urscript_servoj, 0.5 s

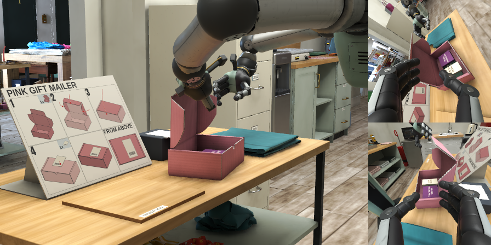R joints 82 42 -99 57 -64 72 102, 587 -186 190, -21 91 -35, 98 22 0, 40, tips 0 -30 145, 23 28 147, 0 28 147, -23 28 147. L joints 85 80 -105 129 -11 10 107, 489 136 239, 40 -83 -40, -68 3 -73, 40, tips 0 29 145, 23 -28 146, 0 -28 146, -23 -28 147. Torso joints 749. Camera -316 1409 433, 55 -82 -18, -83 -56 0
servoj([1.4342, 0.7247, -1.7295, 0.9957, -1.1110, 1.2580, 1.7787]) # right
rq_move(174) # right
set_thumb([0.000, -0.030, 0.145]) # right
set_index([0.023, 0.028, 0.147]) # right
set_middle([0.000, 0.028, 0.147]) # right
set_ring([-0.023, 0.028, 0.147]) # right
servoj([1.4766, 1.4013, -1.8351, 2.2490, -0.2004, 0.1771, 1.8717]) # left
rq_move(174) # left
set_thumb([0.000, 0.029, 0.145]) # left
set_index([0.023, -0.028, 0.146]) # left
set_middle([0.000, -0.028, 0.146]) # left
set_ring([-0.023, -0.028, 0.147]) # left
set_torso([0.749])

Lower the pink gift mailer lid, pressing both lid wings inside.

servoj([1.4325, 0.7261, -1.7278, 0.9972, -1.1107, 1.2561, 1.7780]) # right
rq_move(175) # right
servoj([1.5719, 1.1224, -1.8683, 1.6396, -0.5251, 0.9307, 2.1460]) # left
rq_move(173) # left
set_thumb([0.000, 0.029, 0.144]) # left
